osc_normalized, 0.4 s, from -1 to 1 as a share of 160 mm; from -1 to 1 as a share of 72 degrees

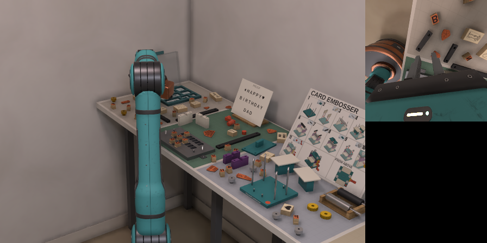R 582 409 892, 0 -1 -100, 98 19 0, 27. Camera -1311 -1061 1904, 75 51 -41, 56 -83 0

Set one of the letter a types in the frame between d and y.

[0.292, 0.597, -0.004, 0.000, 0.007, 0.163, 0.51]
